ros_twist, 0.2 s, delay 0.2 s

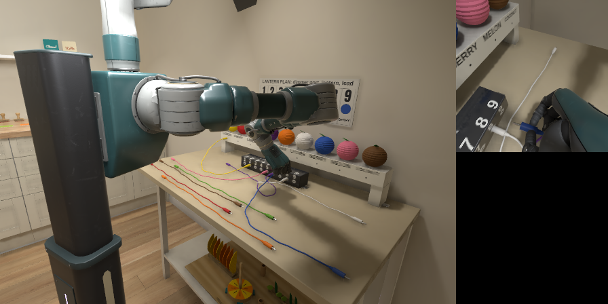R 583 -239 84, 50 8 -86, -31 -91 -26, 1, tips 17 35 106, 19 56 108, 7 45 63, -10 43 56, -22 42 51. Base. Camera -332 -493 442, 84 46 -29, 49 -87 2

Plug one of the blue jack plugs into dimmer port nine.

twist: {linear: {x: 0.036, y: -0.047, z: -0.127}, angular: {x: -0.01, y: -0.04, z: -0.12}}
gripper: {position: 0.000}
thumb: {thumb_x: 0.005, thumb_y: 0.011, thumb_z: -0.006}
index: {index_x: 0.000, index_y: -0.005, index_z: -0.005}
middle: {middle_x: 0.000, middle_y: 0.000, middle_z: 0.000}
ring: {ring_x: 0.000, ring_y: 0.000, ring_z: 0.000}
little: {little_x: 0.000, little_y: 0.000, little_z: 0.000}
cmd_vel: {linear: {x: 0.000, y: 0.000}, angular: {z: 0.00}}
